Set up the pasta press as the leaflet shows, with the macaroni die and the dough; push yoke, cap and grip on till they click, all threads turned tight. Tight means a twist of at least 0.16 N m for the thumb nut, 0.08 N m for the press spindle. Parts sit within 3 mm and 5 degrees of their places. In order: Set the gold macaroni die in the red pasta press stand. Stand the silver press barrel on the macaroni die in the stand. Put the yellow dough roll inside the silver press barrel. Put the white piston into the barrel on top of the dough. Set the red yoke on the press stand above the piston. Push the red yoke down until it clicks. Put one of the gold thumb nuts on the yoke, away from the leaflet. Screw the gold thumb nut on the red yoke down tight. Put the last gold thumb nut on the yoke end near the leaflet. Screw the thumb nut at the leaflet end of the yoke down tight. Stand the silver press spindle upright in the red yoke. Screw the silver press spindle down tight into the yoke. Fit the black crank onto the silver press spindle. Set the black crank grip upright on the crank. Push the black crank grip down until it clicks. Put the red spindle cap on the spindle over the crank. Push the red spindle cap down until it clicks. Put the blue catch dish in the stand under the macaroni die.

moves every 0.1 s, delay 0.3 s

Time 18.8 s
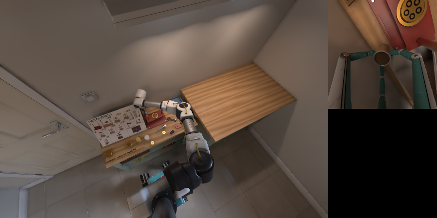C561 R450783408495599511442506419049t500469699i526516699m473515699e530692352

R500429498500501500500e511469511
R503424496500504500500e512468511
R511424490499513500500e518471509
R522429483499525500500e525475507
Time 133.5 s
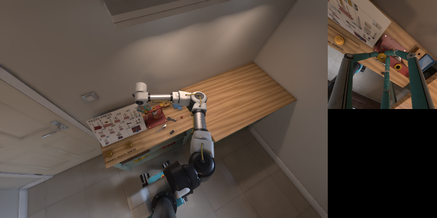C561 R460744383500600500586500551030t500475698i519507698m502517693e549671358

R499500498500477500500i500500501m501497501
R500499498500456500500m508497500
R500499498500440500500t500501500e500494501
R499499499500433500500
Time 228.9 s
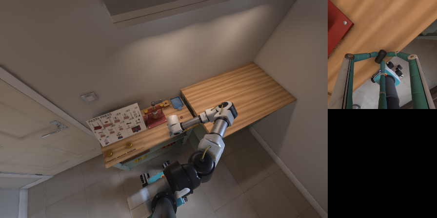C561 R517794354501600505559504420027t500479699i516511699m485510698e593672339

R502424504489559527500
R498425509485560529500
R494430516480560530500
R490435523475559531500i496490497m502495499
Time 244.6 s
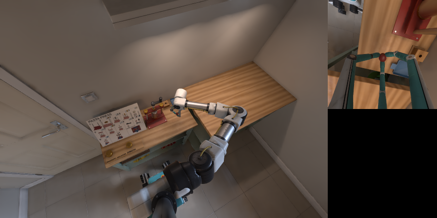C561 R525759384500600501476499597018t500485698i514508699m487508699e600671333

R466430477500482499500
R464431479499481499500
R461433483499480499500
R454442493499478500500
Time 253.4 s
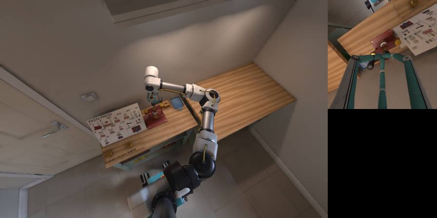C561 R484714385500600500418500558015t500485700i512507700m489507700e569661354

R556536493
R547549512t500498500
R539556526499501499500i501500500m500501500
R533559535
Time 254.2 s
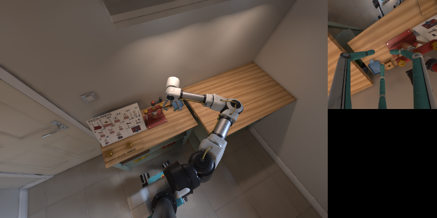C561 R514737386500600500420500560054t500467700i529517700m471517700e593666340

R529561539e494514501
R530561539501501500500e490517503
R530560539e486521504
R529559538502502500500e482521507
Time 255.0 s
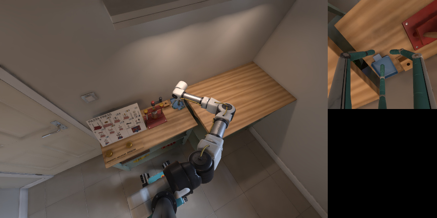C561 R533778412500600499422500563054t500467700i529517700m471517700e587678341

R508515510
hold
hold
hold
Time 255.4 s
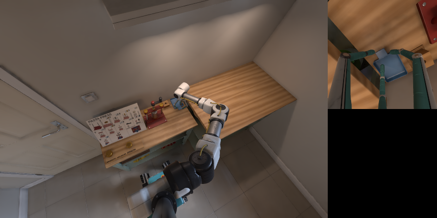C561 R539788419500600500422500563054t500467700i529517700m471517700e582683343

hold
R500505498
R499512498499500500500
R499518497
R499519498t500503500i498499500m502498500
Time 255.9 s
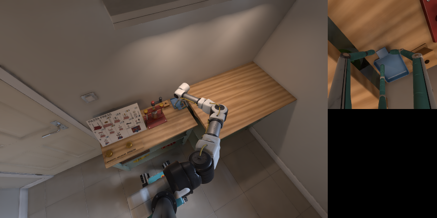C561 R539789419500600501422500563054t500467700i529517700m471517700e582684343

R499515498500499500500t500509500i493496500m507496500
Rt500501500i498499500m502499500
R500503498t500508498i489494497m511494497
Rt500518495i478487493m522487493
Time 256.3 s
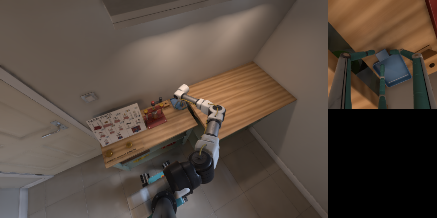C561 R539796419500600499422500563048t500471700i527515700m474515700e579687343

Rt500528491i467481487m533481487
Rt500526491i470482487m531481487
Ri474485489m529479487
R499498499i479488491m528476486
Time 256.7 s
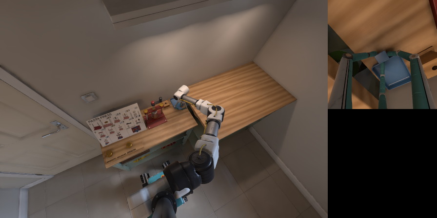C561 R539797419500600500422500562031t500477698i517510698m482513698e579687343

R499493499m527475486
R499483499
R499469495501500500500i478489491m526474486
R499456487
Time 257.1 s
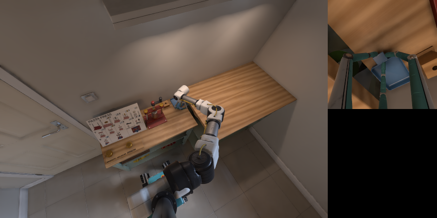C561 R539797419500600500422500562027t500478697i514508697m483514698e579687343

R498455471502499500500i479489491m527472485
R497466451503499501500e543476480
R495482435503499501500
R495495425503499501500i482489492m528473485
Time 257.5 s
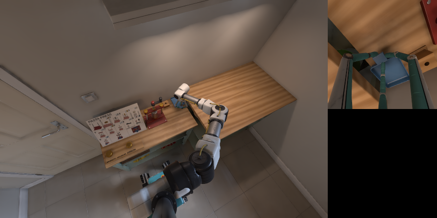C561 R539786416500600501422500562027t500478697i512508697m481513698e585682341

R493502422502499501500
R493506421502499501500m528472484
R489507422502499502500
R484508422503498502500i483489493m528472484
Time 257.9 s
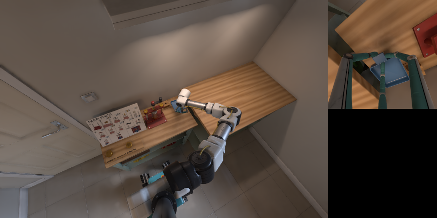C561 R537783395500600504421497561027t500478697i511509696m481512699e599676332

R476508426
R466507430503498501500t499523493i485490494m527473485
R456506436503499501500
R448506441503499501500e484525508
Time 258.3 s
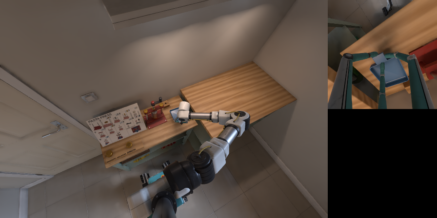C561 R532786371499600507420495560027t500478697i511508696m480512699e606675325

R444505447503499502500t499523493i486490494m528472484
R443505450503499502500
R447505455503499501500t499523493i487491495
R455504462502499501500
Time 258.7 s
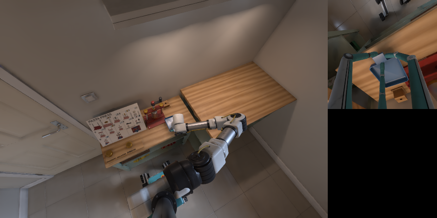C561 R517788352498599510419492558027t500478697i511508696m480511699e602683328

R467502472502499501500t499523492i488491495
R479501482t499523492i489491495
Rt499523492m528472483
R496499495t499523493i489492496m529471483
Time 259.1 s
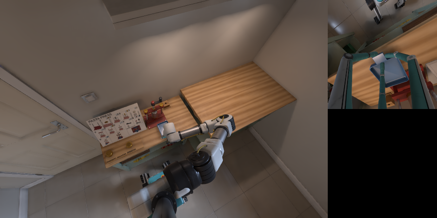C561 R502790340497599513419490557027t500477697i511508697m480511699e592695331

Rt499524493i490492496
R499498498t499524493i490493496
Rt499524493m528471483
Rt499524493i491493497
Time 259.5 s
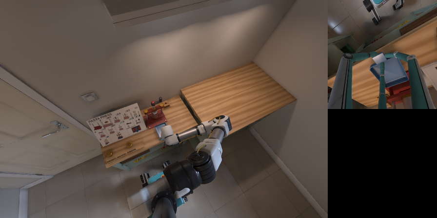C561 R500791337496599513419489557027t500477698i512508697m480511699e590697331

R498498501501500500500t499524493
R493499508501499499500t499524492
R486500518501498499500t499524492i491493496
R479502533t499524492m529471482e480499515
R474502545500498499500t499524492
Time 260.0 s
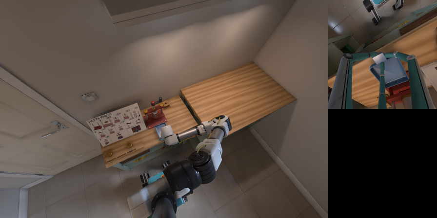C561 R499791338496599513418489557027t500477698i512508697m480511699e590697332

R471501554500499499500t499524493m528471483
R471501556t499524492m527471483
R474500550500500499500t499524492
R479500542t499524492
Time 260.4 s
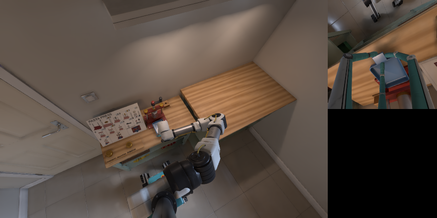C561 R492792351497599513417491555027t500477698i512508697m481511698e582698337

R483501532499500500500t499524492m528471483
R487501525499500500500t499524492
R492502515t499524492
R496502507t499524492
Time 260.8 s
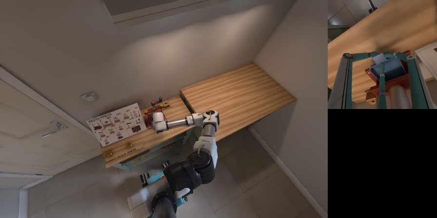C561 R485793366499599511417492555027t500477697i512508697m480511698e573698341

R499501502t499524492
Rt499524492
Rt499524492i492493496
R499499499t499524492
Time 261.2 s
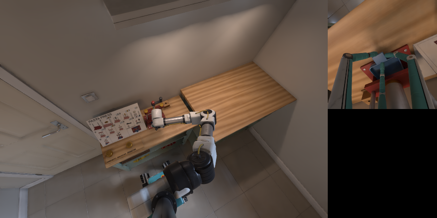C561 R483794370499599510417493555027t500477697i512508697m480511698e570698342

Rt499524492
Rt499524493
Rt499524493
R500497499501501500500t499524493
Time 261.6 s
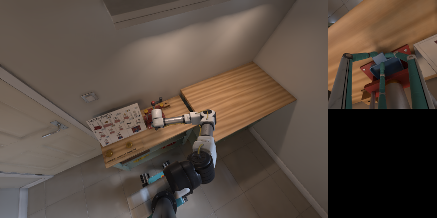C561 R483794370499599510417493555027t500477697i512508697m480511698e570699342

R500497500t499524493
Rt499524492i492494497
R499499499500500500500t499512497i496497499m515486493
R499499499t500501500i499500500m500500501
R499499499t500499500i501500500m499500500
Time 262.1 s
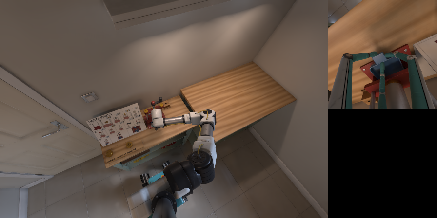C561 R483794370499599511417493556027t500477698i512508697m481511698e570699342

Rt500498500i501500500m499500500
Rt500498500i502501500m499500499
Rt500498500i503501500m498501499
Rt500497500i503502500m497501499
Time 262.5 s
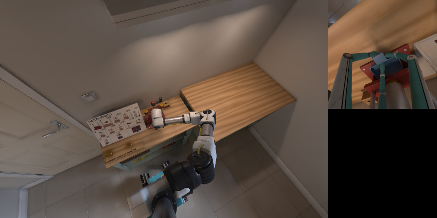C561 R483794370499599510417493556031t500475698i513508697m479513699e570699343

Rm496501500
Rt500499500
Rt500502500
Rt500503500m496503501
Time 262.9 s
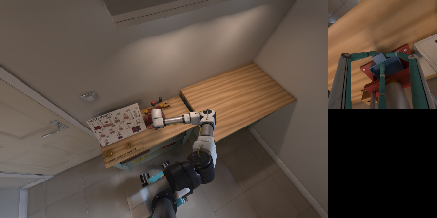C561 R483794370499599511417493556037t500471698i517510698m478512698e570699343

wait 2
Rt500501500
R500497499m497503500
R501490497
R503481493m496504500
R509469484t500492501i512506501m490507500e516484501
R515461473t500491501i513507501m493505500
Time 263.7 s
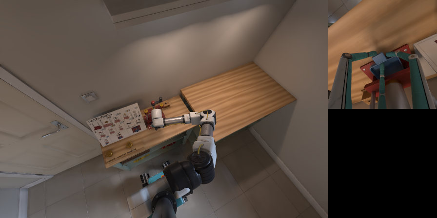C561 R483794370499599511417493556036t500474698i517510698m476513699e571698343

R521456464t500492501i512506502m496502501
R524455459i505503501m501499501
R522460463t500498500
R518467469t500499500i501501500m501499500
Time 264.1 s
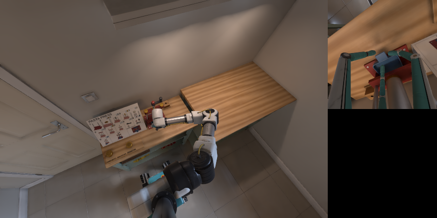C561 R486784365498599511417493556056t500466699i528516699m467519699e577693342

R511478479
R506487488
hold
hold
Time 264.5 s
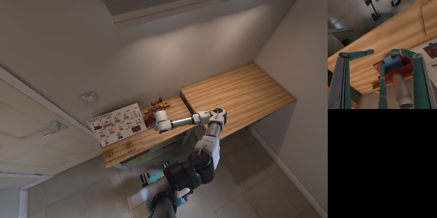C561 R493772354498599511417492556060t500464699i531518699m469518700e585689340

hold
hold
hold
hold
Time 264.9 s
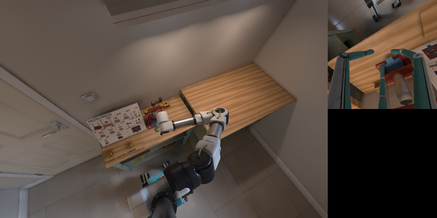C561 R494770352499599511417493556060t500464699i531518699m469518700e585688340

hold
hold
hold
hold
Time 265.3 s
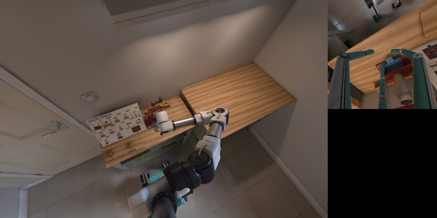C561 R494770352499599510417493556060t500464699i531518699m469518700e585688340

hold
hold
hold
hold
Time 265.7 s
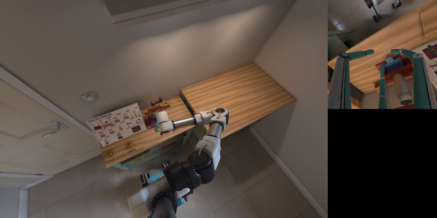C561 R494770352499599510417493556060t500464699i531518699m469518700e585688340

done
